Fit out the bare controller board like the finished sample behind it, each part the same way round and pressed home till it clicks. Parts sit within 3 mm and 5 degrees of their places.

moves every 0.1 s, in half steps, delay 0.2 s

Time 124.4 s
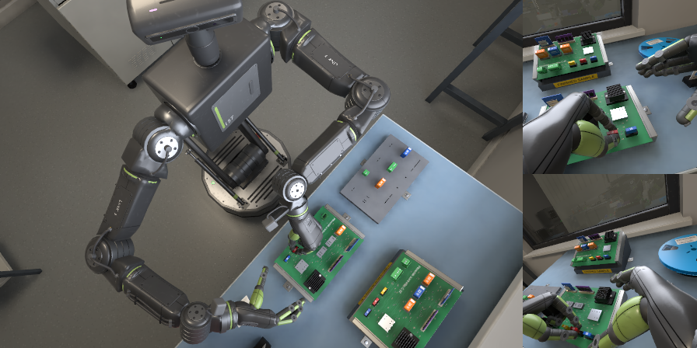C574 R500684226556553564575500434096t515488623i521606624m504606625r487607622l472604602e391674249 L510695250471589464420499561000t516461625i517446626m507456567r490459560l479460554e556653341

L500502504t503483493i503518492m500499498r499499498l500499498
Lm500500497
L498506504t503481492i504519491m500500497r500499497
L498510504t503478490i504523489m500500498l500499498
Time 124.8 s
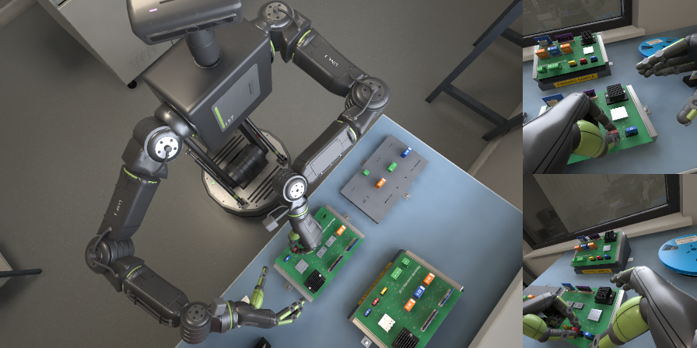C574 R500684226556553564575500434096t515488623i521606624m504606625r487607622l472604602e391674249 L511696250471589464420499561000t516461624i517447625m506456565r490458559l478459553e556653341

L498510504502500500500t503474488i505526486m500499498
Lt503471486i506529484r500499499
Lt504468484i507532481
Lt504465481i507535478
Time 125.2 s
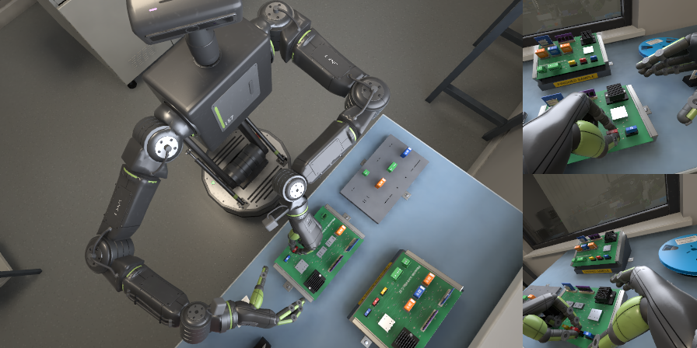C574 R500684226556553564575500434096t515488623i521606624m504606625r487607622l472604602e391674249 L511696251472589463420499561000t517460624i517447625m506455563r490458557l478458551e556653341

Lt504467483i507532481
L498496504t503474488i505526486
L503482508t502479491i504521490
L516468519t502483493i503518492
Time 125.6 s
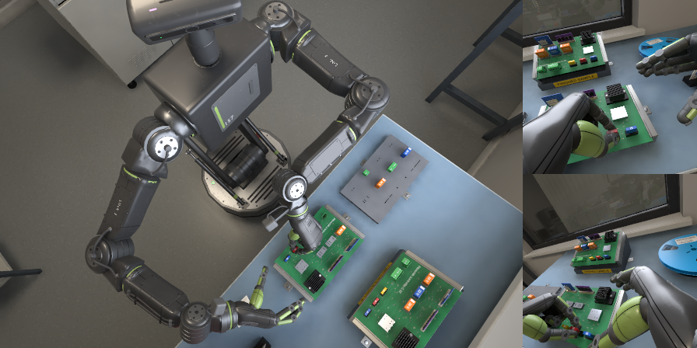C574 R500684226556553564575500434096t515488623i521606624m504606625r487607622l472604602e391674249 L511696251472589464420499561000t516460624i517447625m507455563r490457556l478458551e556653341

L533460535498500500500t502490497i502511496r500499499
L553470553t501495499i500506498
L566482566498500500500t501496499m500500501r500500501
L573490570l501501501
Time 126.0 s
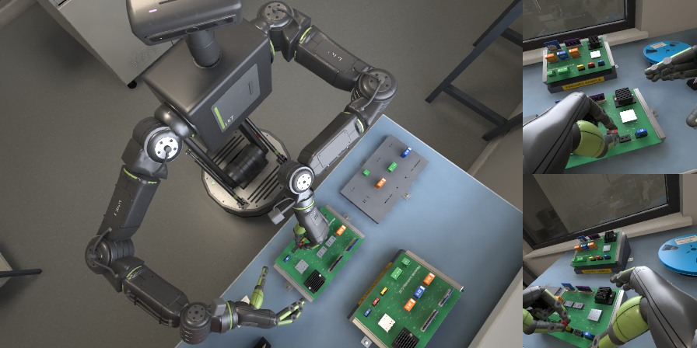C574 R500684226556553564575500434096t515488623i521606624m504606625r487607622l472604602e391674249 L515690255472589464420499561000t516461624i518446626m507455563r490457556l478458551e560650344

L573498572498500502500i500505498m500501502r500501502l501501502
L573504572496500502500i501505498m500501502r500501502
L573508574m500501503l500501502
L573512574498498500500t501495499r500501501
